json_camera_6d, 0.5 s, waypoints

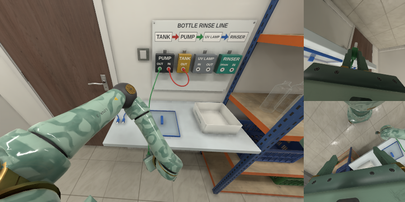R 257 70 105, 0 82 57, -88 -27 39, 110. L -9 288 547, -33 32 89, -84 33 -43, 17. Base. Head 29 34. Camera 1390, 0 -82 -57
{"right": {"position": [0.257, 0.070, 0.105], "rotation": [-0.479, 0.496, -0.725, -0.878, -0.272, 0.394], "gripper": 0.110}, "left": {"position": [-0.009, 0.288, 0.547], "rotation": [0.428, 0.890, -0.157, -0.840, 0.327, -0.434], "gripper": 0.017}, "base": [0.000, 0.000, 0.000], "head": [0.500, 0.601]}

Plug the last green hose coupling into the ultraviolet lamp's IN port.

{"right": {"position": [0.257, 0.069, 0.105], "rotation": [-0.479, 0.496, -0.724, -0.878, -0.271, 0.394], "gripper": 0.110}, "left": {"position": [0.020, 0.198, 0.519], "rotation": [0.837, 0.521, -0.168, -0.532, 0.705, -0.469], "gripper": 0.000}, "base": [0.000, 0.000, 0.000], "head": [0.497, 0.601]}
